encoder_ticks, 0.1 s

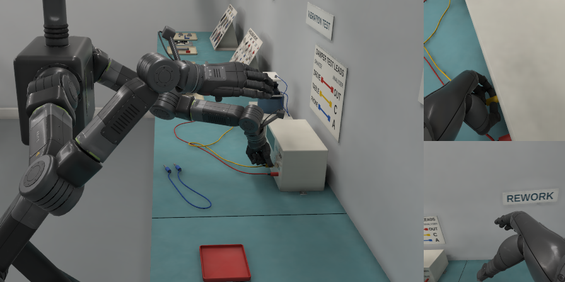R joints 18 72 23 113 -93 59 -134, 452 -379 484, 49 63 -61, 87 -29 39, 96, tips 15 -12 123, 21 106 124, 4 106 125, -13 107 122, -28 104 102. L joints 57 8 -48 47 17 -83 131, 653 170 35, 38 -31 -87, 3 -94 34, 1, tips 15 -36 104, 19 -58 108, 7 -46 63, -10 -43 56, -22 -42 51. Torso joints 343. Base. Camera 267 -1514 823, 10 92 -37, 100 -10 2
2256,2868,2313,3328,984,2720,527,96,15,-12,123,21,106,124,4,106,125,-13,107,122,-28,104,102,2694,2137,1503,2583,2244,1104,3536,1,15,-36,104,19,-58,108,7,-46,63,-10,-43,56,-22,-42,51,343,0,0,2048

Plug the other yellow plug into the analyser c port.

2257,2869,2312,3327,985,2719,526,96,15,-12,123,21,106,124,4,106,125,-13,107,122,-28,104,102,2710,2123,1504,2546,2244,1124,3526,0,19,-48,98,22,-41,97,7,-46,63,-11,-44,55,-21,-41,52,343,0,0,2048
